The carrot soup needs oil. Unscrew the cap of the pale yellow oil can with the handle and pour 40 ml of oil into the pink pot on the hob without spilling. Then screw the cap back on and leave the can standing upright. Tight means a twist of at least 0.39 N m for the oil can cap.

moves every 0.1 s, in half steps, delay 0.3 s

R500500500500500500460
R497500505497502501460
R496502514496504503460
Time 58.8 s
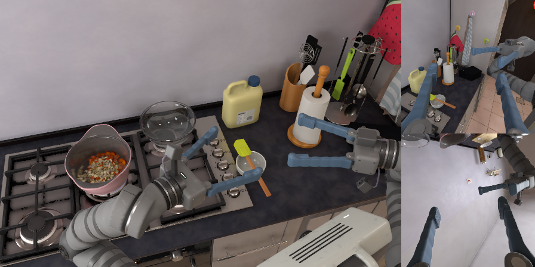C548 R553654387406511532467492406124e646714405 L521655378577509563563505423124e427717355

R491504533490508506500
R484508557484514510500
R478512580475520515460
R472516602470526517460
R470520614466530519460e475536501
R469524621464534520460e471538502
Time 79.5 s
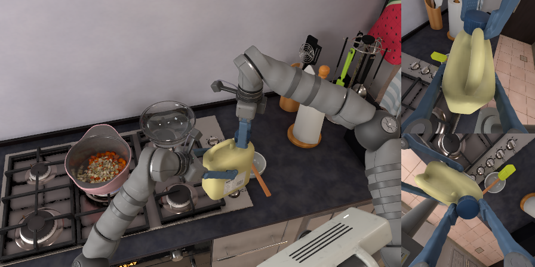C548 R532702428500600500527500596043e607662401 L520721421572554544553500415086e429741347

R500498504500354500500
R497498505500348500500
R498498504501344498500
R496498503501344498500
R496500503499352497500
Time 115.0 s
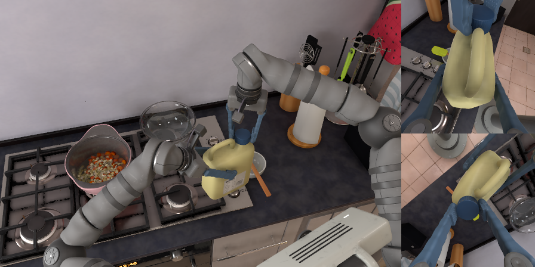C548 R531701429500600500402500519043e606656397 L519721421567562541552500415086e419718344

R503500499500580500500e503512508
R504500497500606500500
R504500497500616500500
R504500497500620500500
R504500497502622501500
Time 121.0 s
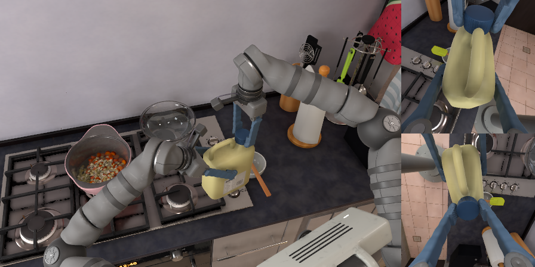C548 R532701429500600500447500585043e607659399 L519721421566563541552500415086e419717345

R500500500500516500500
R500500500500516500500
hold
hold
hold
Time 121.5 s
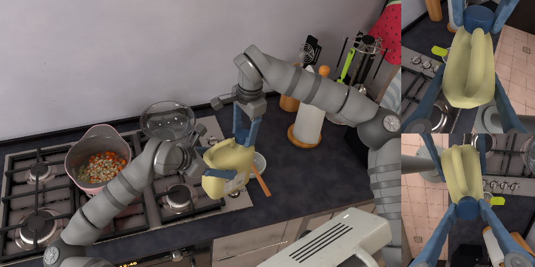C548 R532701429500600500449500586043e607659399 L519721421566562541552500415086e419717345

hold
hold
hold
hold
hold
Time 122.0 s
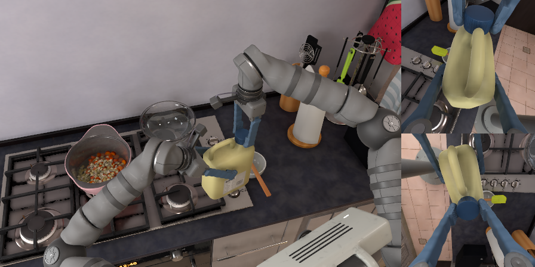C548 R532701429500600500454500589043e607659399 L519721421566562541552500415086e419717345

R500500500500510500500
R500500500500518500500
hold
hold
hold
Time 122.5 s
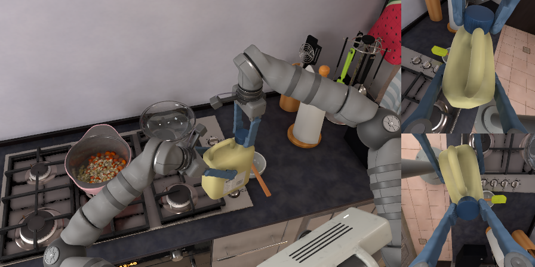C548 R532701429500600500454500589043e607659399 L519721421566562541552500415086e419717344

hold
hold
hold
hold
hold
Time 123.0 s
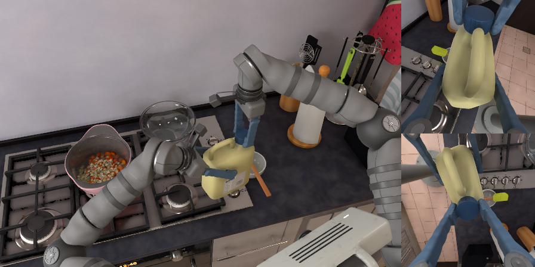C548 R532701429500600500461500592043e606659399 L519721421566562541552500415086e419717344

hold
R500500500502510501500
R501500498502518501500
hold
R500500500500512500500 L500500500501500498500
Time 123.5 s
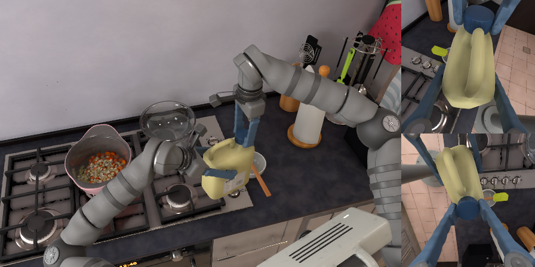C548 R532701429500600500461500592043e606659399 L519721421566562541552500415086e419717344

hold
R500500500500502500500
R500498500 L498498499
hold
hold
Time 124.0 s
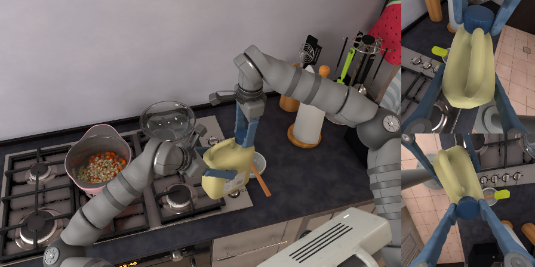C548 R532701429500600500468500595043e607659399 L519721421566562541552501415086e419718344

hold
hold
hold
R502500501500508500500
R502500501500516500500
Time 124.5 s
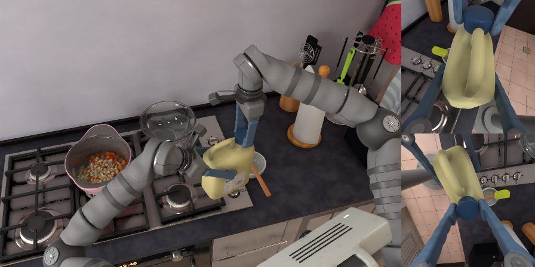C548 R532701429500600500469500595043e606659399 L519721421567562541552501415086e419718344

R502500501500516500500
hold
hold
hold
hold
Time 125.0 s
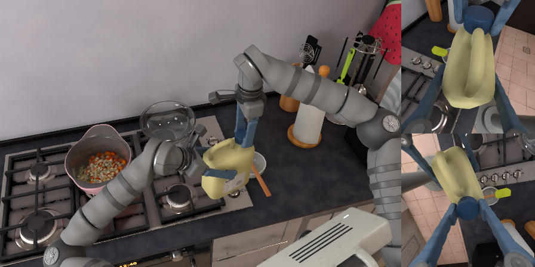C548 R532701429500600500474500596043e607659399 L519721421567562541552501415086e419718344

hold
hold
hold
R500498500502510501500
R500498500502518501500
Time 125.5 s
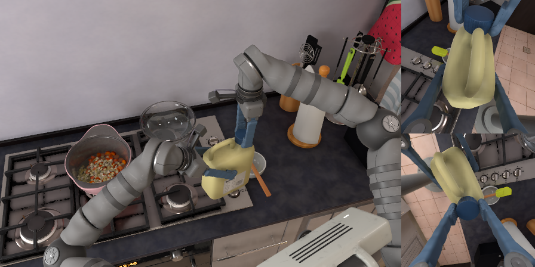C548 R532701429500600500476500597043e607659399 L519721421567562541552501415086e419718344

hold
hold
hold
hold
R502498501500502500500
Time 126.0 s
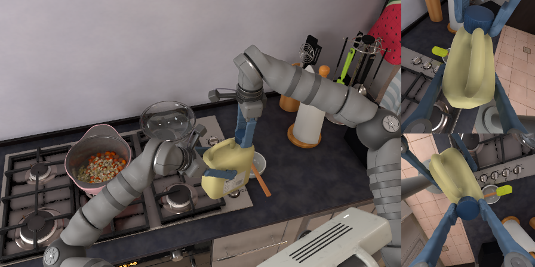C548 R532701429500600500481500598043e607660399 L519721421566562542552501415086e419718344

hold
hold
hold
hold
hold
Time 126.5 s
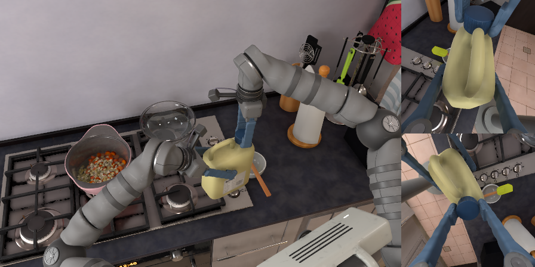C548 R532701429500600500484500599043e607660399 L519721421567562541552501415086e419718344

hold
R500498500502508501500
R500498500502516501500
R500498500502516501500
hold
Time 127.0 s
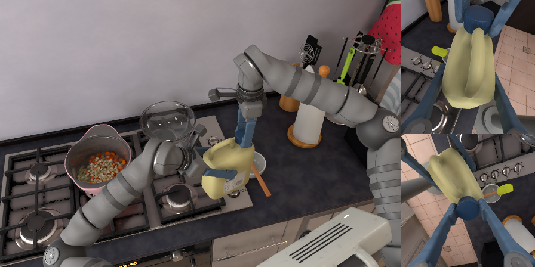C548 R532701429500600500484500599043e607660399 L519721421567562541552501415086e419718344

hold
hold
hold
hold
hold
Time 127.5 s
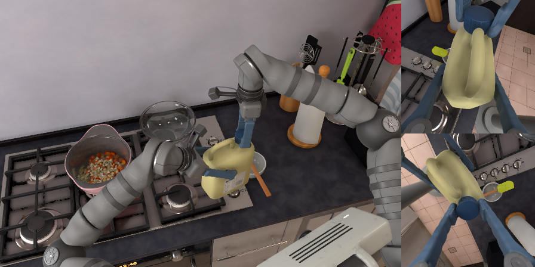C548 R532701429500600500491500600043e607660399 L519720421567562542552501415086e419718344

hold
hold
R502500501501510498500
R502500501501516498500
R502500501501516498500
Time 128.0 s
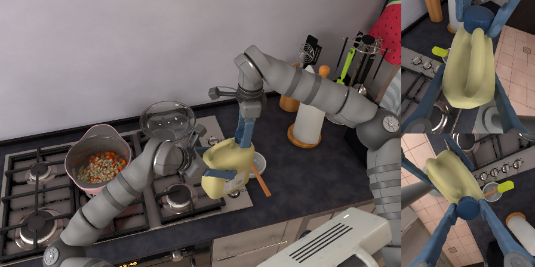C548 R532701429500600500491500600043e607660399 L519720421567562542552501415086e419718344

hold
R502498501502506501500
hold
hold
hold
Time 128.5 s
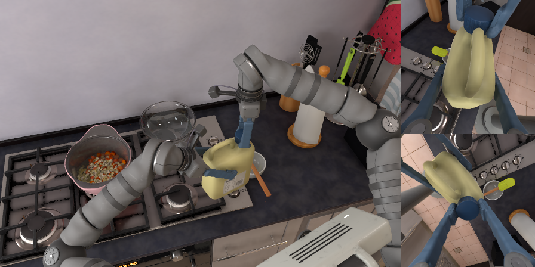C548 R532701428500600499498501600043e606660400 L519721421567562541552501415086e419718344

hold
hold
hold
hold
R500498500501510498500
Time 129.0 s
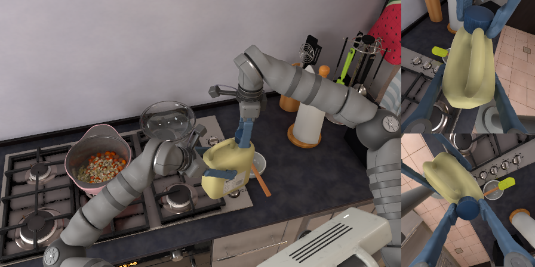C548 R532701428500600500499500600043e607660400 L519721421567562542552501415086e419718344

R500498500501516498500
R500498500503516499500
hold
R502500501502506501500
hold
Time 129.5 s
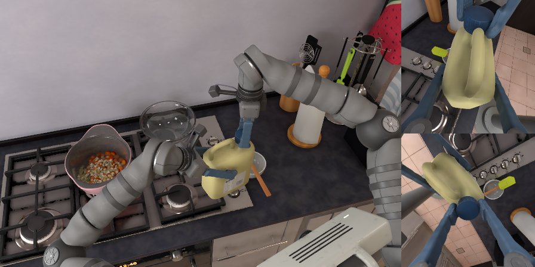C548 R532701428500600500502500600043e607660400 L519720421567562542552501415086e419718344

hold
hold
hold
hold
hold
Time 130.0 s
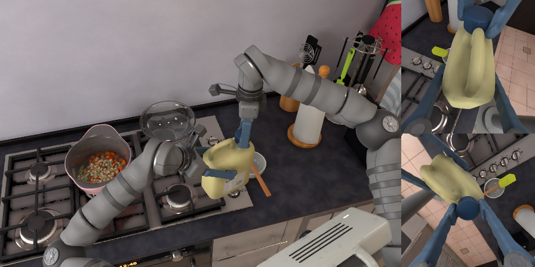C548 R532701428500600500507500600043e607661400 L519721421567562542552501415086e419718344

hold
R500498500503508499500
R500498500501516498500
R500498500501516498500
hold
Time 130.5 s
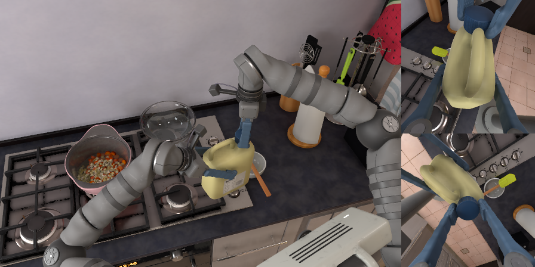C548 R532701428500600500507500600043e607661400 L519721421567562542552501415086e419718344

R502500501502506501500
hold
hold
hold
hold
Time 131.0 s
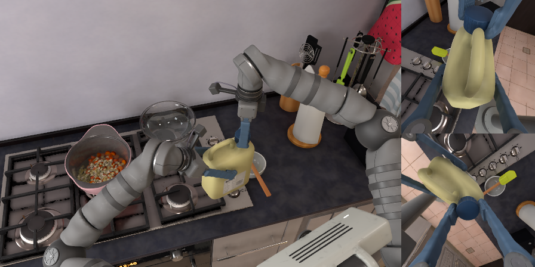C548 R532701428500600499514501599043e606661400 L519721421567562541552501415086e419718344

hold
hold
hold
R500498500503506499500
R500498500503510499500
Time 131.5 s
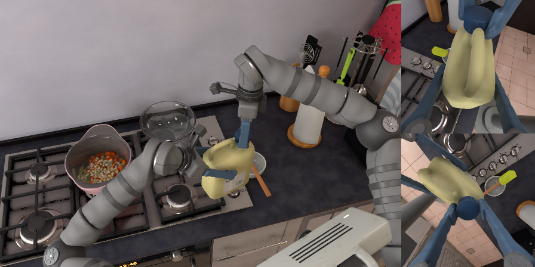C548 R532701428500600499515501599043e607661400 L519721421567562541552501415086e419718344

R500498500503512499500
hold
hold
hold
hold
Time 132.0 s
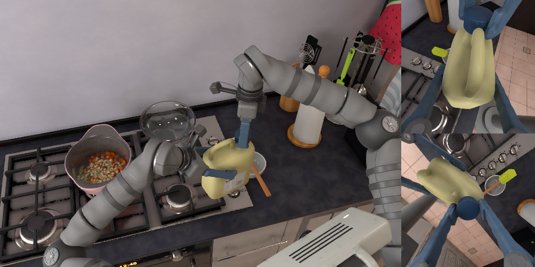C548 R532701428500600500518500598043e607661400 L519721421567562542552501415086e419718344

hold
hold
hold
R502500501500506500500
R502500501500510500500
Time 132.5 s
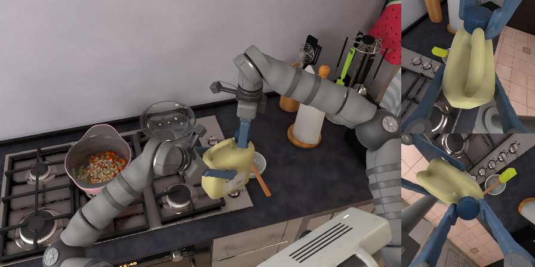C548 R532701428500600500520500598043e607661400 L519721421567562542552501415086e419718344

hold
hold
R500498500503504499500
hold
hold
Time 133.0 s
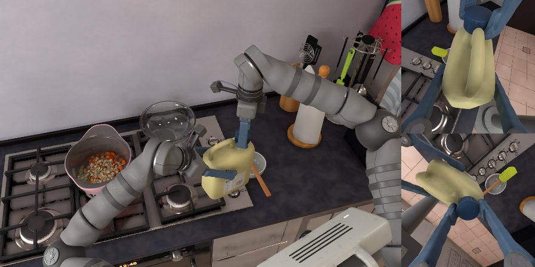C548 R532701428500600499523501597043e607661400 L519721421567562541552501415086e419718344

hold
hold
hold
hold
hold
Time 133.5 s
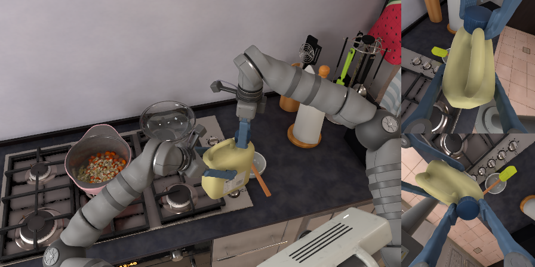C548 R532701428500600499524500597043e607661400 L519721421567562541552501415086e419718344

hold
hold
hold
hold
hold
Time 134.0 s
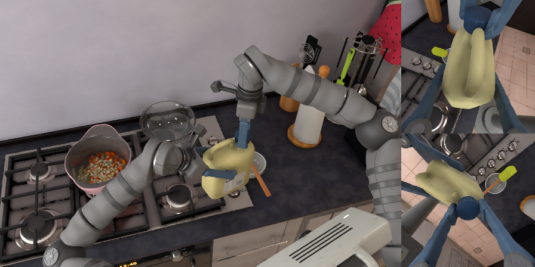C548 R532701428500600500524500597043e607661400 L519721421567562541552501415086e419718344

hold
hold
hold
hold
hold
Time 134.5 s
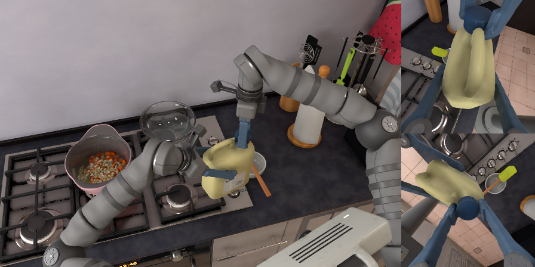C548 R532701428500600500524500597043e607661400 L519721421567562541552501415086e419718344

hold
hold
R500500500503500499517
hold
hold
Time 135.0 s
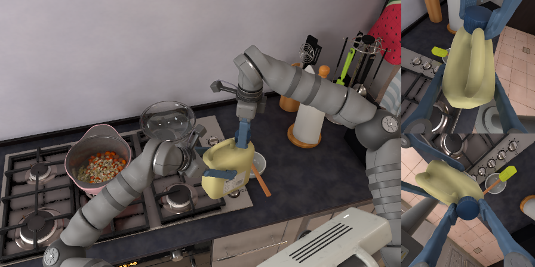C548 R532701428500600500524500597043e607661400 L519721421567562541552501415086e419718344

hold
hold
hold
R500500500500494500500
R500498500500456500500
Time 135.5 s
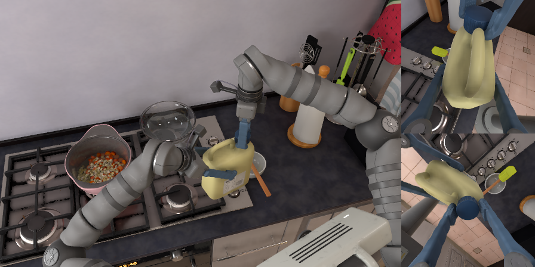C548 R532701428500600500524500597056e607661400 L519721421567562541552501415086e419718344

R499498502500412500500
R500498504500374500500
R500500504500356500500
R498500504500350500500
R496500503500348500500e494490493
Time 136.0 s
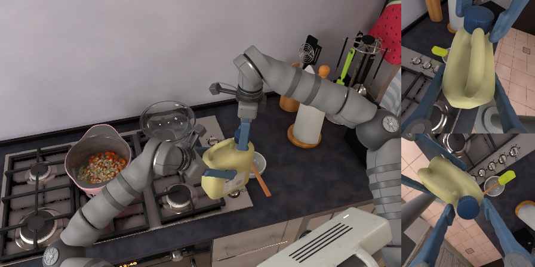C548 R532701428500600501507499600060e607660400 L519721421567562541552500415086e419718344

R496498503500346500500
R496498505500354500500
R496498503500392500500
R497500501500436500500
hold
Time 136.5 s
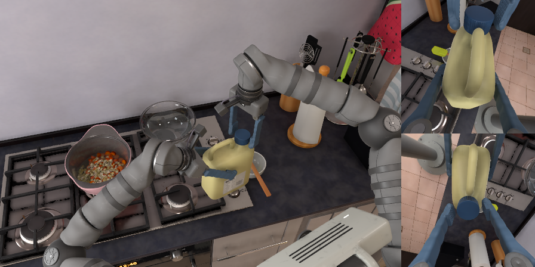C548 R532701429500600500421500562060e607657398 L519721421567562541552500415086e419718344

R500500500500490500480
hold
hold
hold
hold
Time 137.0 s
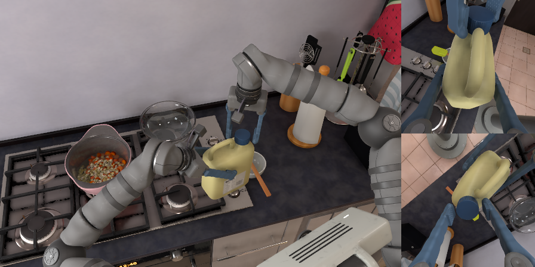C548 R531701429500600500402500519060e606656397 L519721421567562541552500415086e419718344

hold
R500500500500506500500
R501500498500538500500
R503500499500572500500
R503500499500602500500
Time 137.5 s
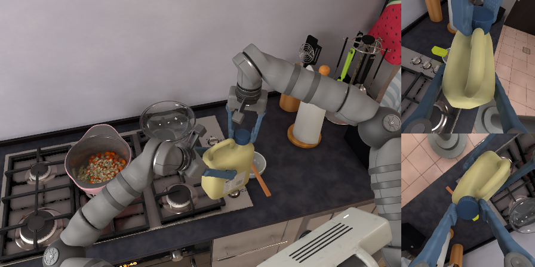C548 R531701429500600500402500518044e606656397 L519721421567562541552500415086e419718344

R504500497500614500500
R504500497500602500500
R501502498500584500500
R500502500500570500500
R500502500500562500500
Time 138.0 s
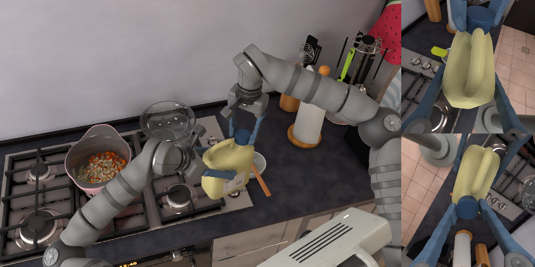C548 R532701429500600500414500550044e606657398 L519721420567562541551500414086e419718344

R501500498500558500500
R501500498500552500500
R501500498500538500500
hold
L500498500
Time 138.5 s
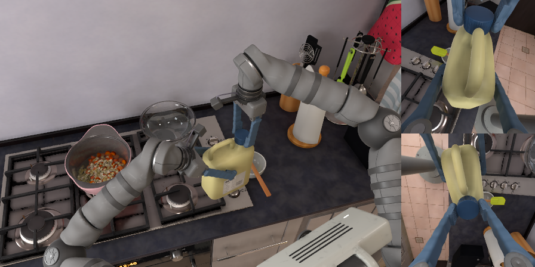C548 R532701429500600500452500588044e607658398 L519721421567562540551500414086e419718344

hold
hold
hold
hold
hold
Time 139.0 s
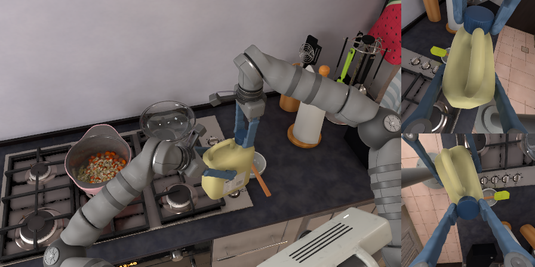C548 R532701428500600500466500594044e607658399 L519721420567562540551500414086e419718344

hold
hold
hold
hold
hold
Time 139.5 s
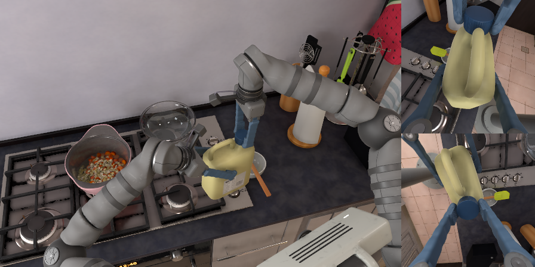C548 R532701428500600500466500594043e607658399 L519721420567562540551500414086e419718344

hold
hold
hold
hold
hold
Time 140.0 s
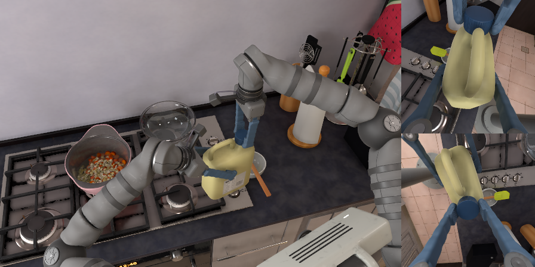C548 R532701428500600500466500594043e607658399 L519721420567562540551500414086e419718344

hold
hold
hold
hold
hold
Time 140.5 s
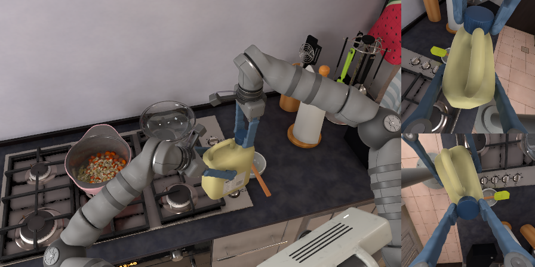C548 R532701428500600500466500594043e607658399 L519721420567562540551500414086e419718344

hold
hold
hold
hold
hold
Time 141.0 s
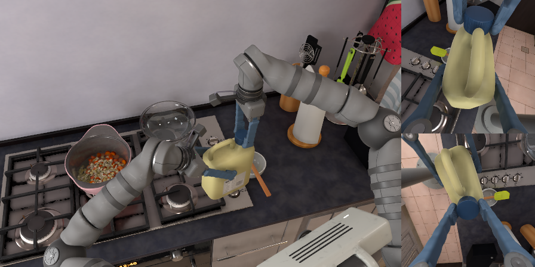C548 R532701428500600500466500594043e607658399 L519721420567562540551500414086e419718344

hold
hold
hold
hold
hold
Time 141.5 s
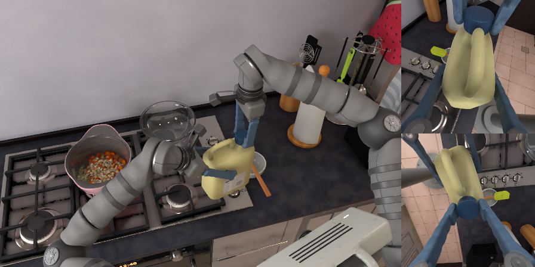C548 R532701428500600500466500594043e607658399 L519721420567562540551500414086e419718344

hold
hold
hold
hold
hold
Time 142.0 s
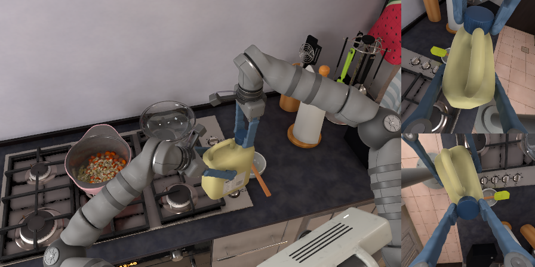C548 R532701428500600500466500594043e607658399 L519721420567562540551500414086e419718344

hold
hold
hold
hold
hold
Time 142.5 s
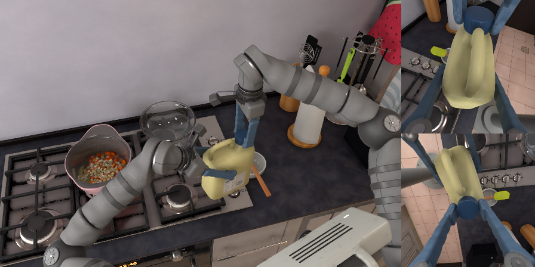C548 R532701428500600500466500594043e607658399 L519721420567562540551500414086e419718344

hold
hold
hold
hold
hold
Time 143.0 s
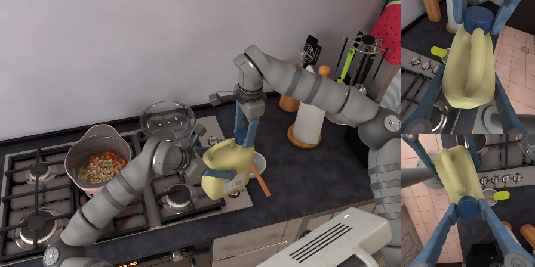C548 R532701428500600500466500594043e607658399 L519721420567562540551500414086e419718344

hold
hold
hold
hold
hold
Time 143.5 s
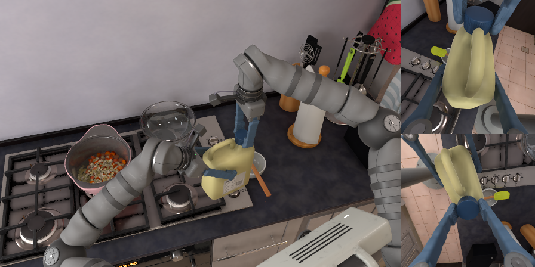C548 R532701428500600500466500594043e607658399 L519721420567562540551500414086e419718344

hold
hold
hold
hold
hold
